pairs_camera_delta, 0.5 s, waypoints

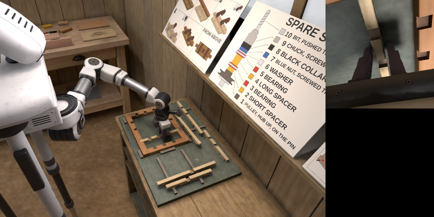R -2 136 1330, 1 77 63, 39 58 -71, 26. Base. Camera 1770, 0 -78 -63

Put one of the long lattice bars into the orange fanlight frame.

position x=+16 y=-52 z=-21 rotation rx=+0.1 ry=-7.8 rz=-6.4 | base forward=+0 left=+0 turn_left=+0.0
